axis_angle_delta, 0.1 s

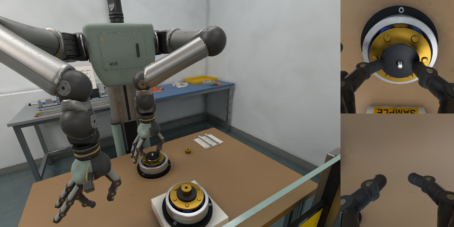R 562 -185 116, 0 0 -100, 4 -100 0, 29, tips 0 -24 145, 23 100 131, 0 23 146, -23 102 129. L 351 20 80, 1 0 -100, -3 100 0, 38, tips 0 30 144, 23 -78 145, 0 -26 146, -23 -78 145. Base. Camera 981 -124 494, -87 33 -36, 38 92 -6

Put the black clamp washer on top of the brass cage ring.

right position: 0.0 0.0 0.0; rotation: -0.98 -0.20 0.06 0.1; gripper: 2.9; thumb: 0.0 0.1 0.0; index: 0.0 0.2 -0.2; middle: 0.0 0.0 0.0; ring: 0.0 0.0 0.0
left position: 0.0 0.0 -0.3; gripper: 2.3; thumb: 0.0 -2.4 -0.9; index: 0.0 0.0 0.0; middle: 0.0 3.6 -1.7; ring: 0.0 0.0 0.0
base: 0.0 0.0 0.0
